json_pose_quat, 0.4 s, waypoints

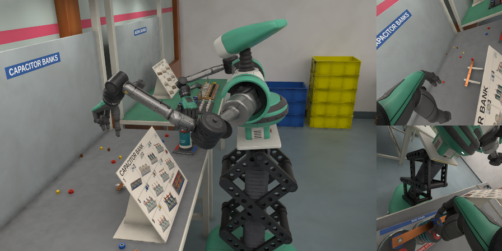R 321 -250 142, 1 0 -100, -55 83 0, 5, tips 12 32 124, 20 61 125, 6 45 69, -10 42 62, -22 40 56. L 519 418 345, 0 0 -100, -76 65 -1, 73, tips 15 -3 125, 24 -91 126, 6 -91 126, -10 -40 66, -21 -39 59. Base. Camera 58 1493 784, 15 -92 -36, -99 -15 -3
{"right": {"position": [0.321, -0.250, 0.142], "rotation": [0.005, -0.290, 0.957, 0.001], "gripper": 0.005, "thumb": [0.012, 0.032, 0.124], "index": [0.020, 0.061, 0.125], "middle": [0.006, 0.045, 0.069], "ring": [-0.010, 0.042, 0.062], "little": [-0.022, 0.040, 0.056]}, "left": {"position": [0.519, 0.418, 0.345], "rotation": [0.001, -0.420, 0.907, -0.003], "gripper": 0.073, "thumb": [0.015, -0.003, 0.125], "index": [0.024, -0.091, 0.126], "middle": [0.006, -0.091, 0.126], "ring": [-0.010, -0.040, 0.066], "little": [-0.021, -0.039, 0.059]}, "base": [0.000, 0.000, 0.000]}

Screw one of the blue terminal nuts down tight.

{"right": {"position": [0.322, -0.250, 0.142], "rotation": [0.006, -0.289, 0.957, 0.001], "gripper": 0.010, "thumb": [0.017, 0.028, 0.123], "index": [0.015, 0.065, 0.125], "little": [-0.022, 0.040, 0.057]}, "left": {"little": [-0.022, -0.039, 0.058]}}
